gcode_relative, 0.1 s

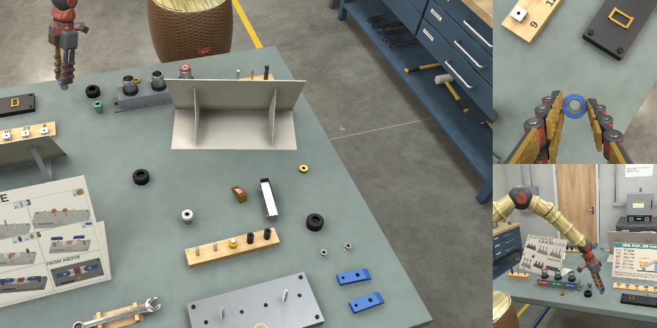R 381 -576 86, 17 -28 -94, -85 -53 0, 31. Base. Camera 1791 -471 1146, -59 26 -76, 36 93 4

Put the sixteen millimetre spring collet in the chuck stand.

G91 G1 X0.3 Y0.2 Z3.3 A0.0 B0.0 C0.0 S21.2
